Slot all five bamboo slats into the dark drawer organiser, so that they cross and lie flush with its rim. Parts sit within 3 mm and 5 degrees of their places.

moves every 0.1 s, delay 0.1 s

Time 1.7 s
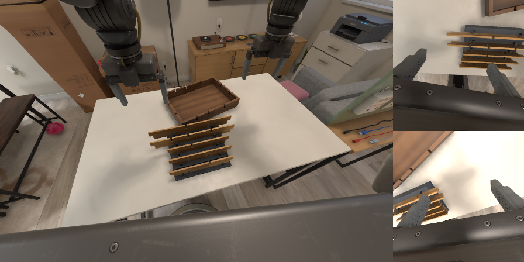C554 R561572366500600500600500509110e594495313 L463569326500600500600500509110e413480288

hold
B500500497
B500500490
B500500479
B500500468
R502500499 L502500500 B500500458
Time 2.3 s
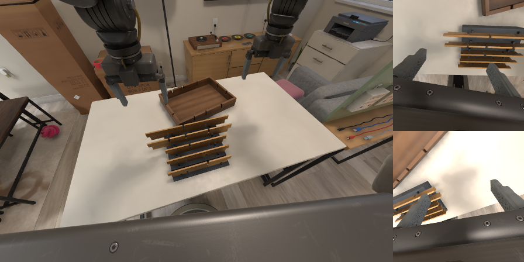C554 R561572366500600500600500509110e594495313 L463569326500600500600500509110e414480288

R503500499 B500500450
L502500500 B500500441
B500500433
B500500427
B500500423
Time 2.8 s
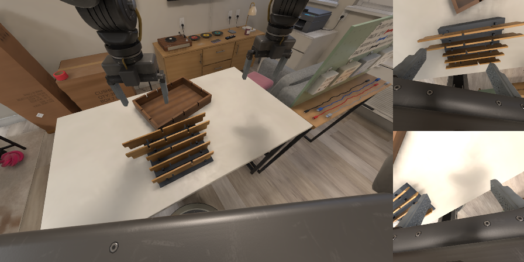C554 R561572366500600500600500509110e594495312 L463569326500600500600500509110e414480288

R501500499 B500500418
B500500415
B500500416
B500500416
B500500417
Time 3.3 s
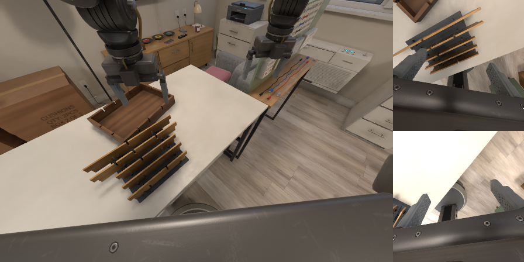C554 R561572365500600500600500509110e594495312 L463569326500600500600500509110e413480288

B500500420
B500500425
B500500430
B500500437
B500500446
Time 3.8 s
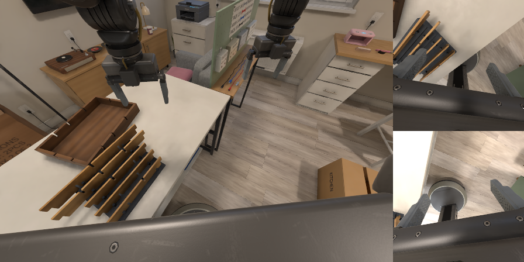C554 R561572365500600500600500509110e594495312 L463569326500600500600500509110e413480288

B500500455
R498500500 B500500465
B500500474
L498500500 B500500485
R498499501 B503500494
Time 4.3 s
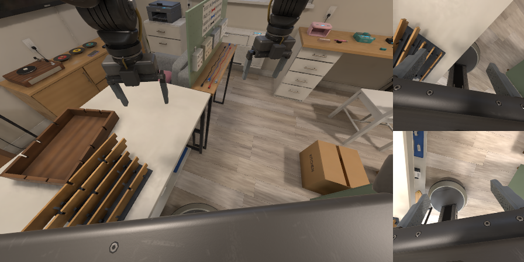C554 R561572366500600500600500509110e594495313 L463569326500600500600500509110e413480288

L498500499 B513500499
B529500501
B543500501
B552500500
B554500500
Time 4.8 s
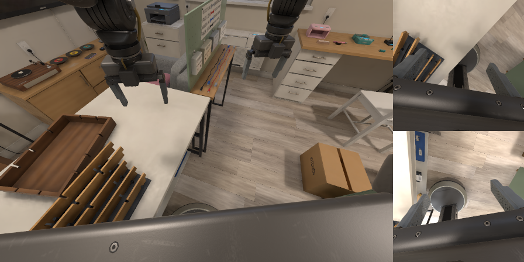C554 R561572366500600500600500509110e594495313 L463569326500600500600500509110e413480288

L500500501 B548500500
B535500500
B517500500
B504500503
B499500510
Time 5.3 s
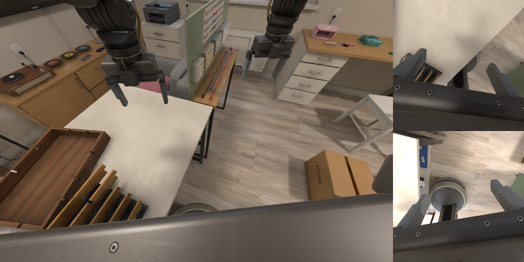C554 R561572366500600499600500509110e594495311 L463569326500600499600500509110e413480286

B499500520
B500500529
R497502503 L497502503 B500500538
B500500546
B500500554
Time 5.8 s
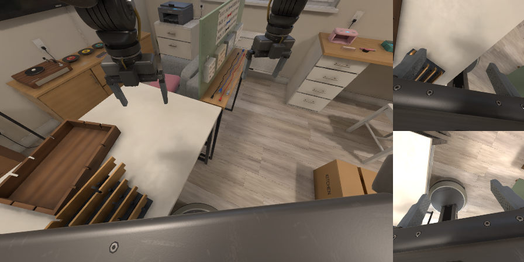C554 R561572366500600500600500509110e595495311 L463569326500600500600500509110e414480288

R499498498 B500500561
R499499500 B500500568
B500500572
L499500500 B500500578
B500500581
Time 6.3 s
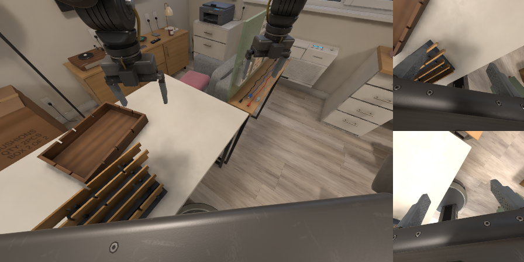C554 R560572366500600500600500509110e593495313 L462569326500600500600500509110e413480287

R499499499 B500500584
B500500586
B500500587
B500500588
B500500587
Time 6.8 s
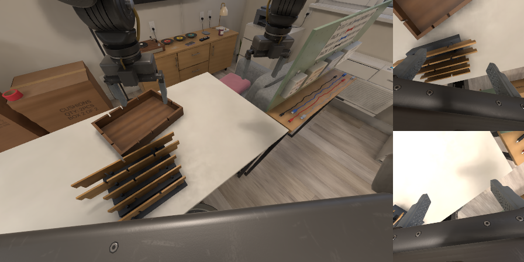C554 R560572366500600500600500509110e596495310 L462569326500600500600500509110e415480290

B500500585
B500500581
B500500577
B500500572
B500500567
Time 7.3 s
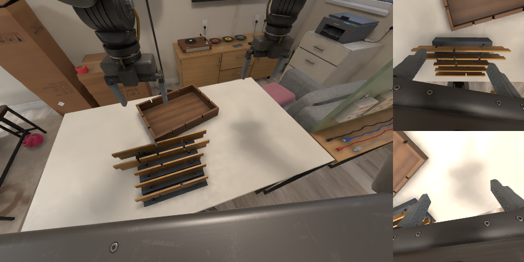C554 R560572366500600500600500509110e596495311 L462569326500600500600500509110e415480290

B500500561
B500500553
R501500499 B500500545
L501500500 B500500537
R502500499 B500500529
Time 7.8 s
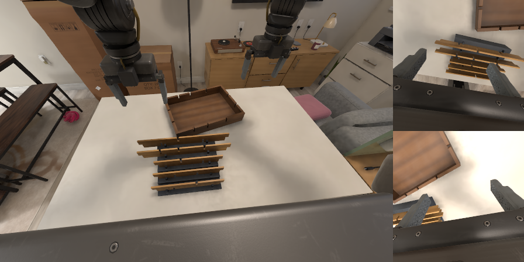C554 R560572366500600500600500509110e595495312 L462569326500600500600500509110e414480289

L502500500 B500500520
B500500510
R502500500
hold
hold
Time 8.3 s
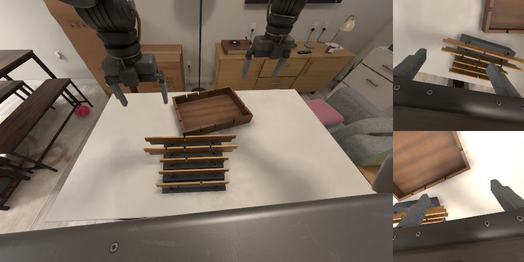C554 R561572366500600500600500509110e594495313 L463569326500600500600500509110e413480288

hold
hold
R492501493500499500460 L492500499500498500500
R483504485500497500460 L485500498500496500500
R468507473500489500460 L479500497500491500500
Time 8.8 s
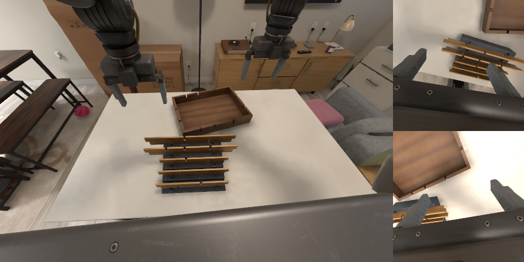C554 R559572364500600500599500510110e594495313 L461569325500600500599500511110e412480287

R457509465500480500500 L475500497500486500500
R450510459500470500460e488494500 L474500497500482500500
R451511459500464500460e483493501 L475500498500482500500
R450511458500460500460e478493502 L475500497500481500500
R451511458499460500500e474495504 L475499497500481500500
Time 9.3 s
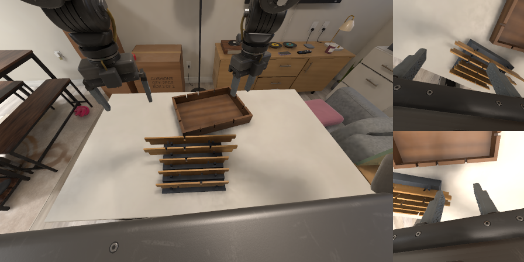C554 R536578345501600501583499556038e588493313 L448569324500600500592500538110e401481284

R450511458499460501500e469495504 L475499497500481500500
R450511459499461501500 L476500498500482500500
R450513459499460501500 L477500498500483500500
R451515459499461500500 L478500498500485501500
R453522461500463500500 L480500498500490501500
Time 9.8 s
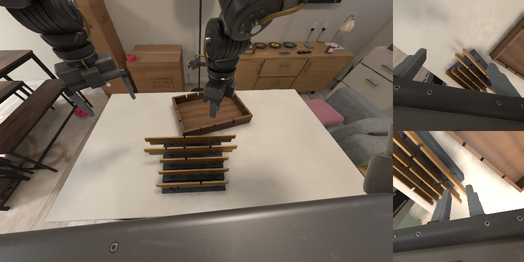C554 R512584325501600500530500595027e570491315 L437569323500600500577500564110e392483279

R455529462500467500500e450509506 L484500498500495500500
R463537469500477501500e454517509 L490500499500498500500
R474541478500488501500e462522511
R487537488
R496527495
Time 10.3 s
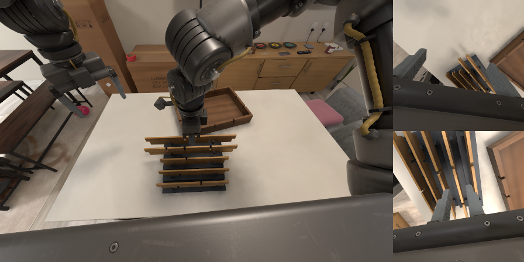C554 R497599312501600501496500600027e552497319 L432569323500600500574500568110e390484278

R500514499
R500505500500500500500
hold
R500499500
hold
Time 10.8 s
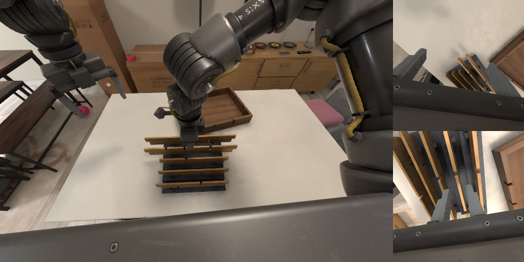C554 R496605311500600500496500600027e548502321 L432569323500600500574500568110e389484278

hold
R501507501
R501514501
R501523501
R500527500 L500500500
